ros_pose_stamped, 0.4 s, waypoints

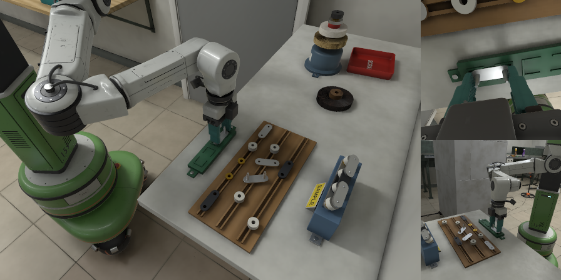R 694 -202 37, -1 0 -100, -50 -87 0, 49. Base. Camera 728 -751 593, -8 68 -73, 100 7 -5
pose: {position: {x: 0.6940, y: -0.2019, z: 0.0374}, orientation: {x: -0.966, y: 0.258, z: 0.004, w: 0.001}}
gripper: {position: 0.0493}
base: {forward: 0.0000, left: 0.0000, turn_left: 0.000}

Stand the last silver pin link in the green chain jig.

pose: {position: {x: 0.6936, y: -0.2017, z: 0.0424}, orientation: {x: -0.966, y: 0.258, z: 0.005, w: 0.000}}
gripper: {position: 0.0637}
base: {forward: 0.0000, left: 0.0001, turn_left: 0.000}
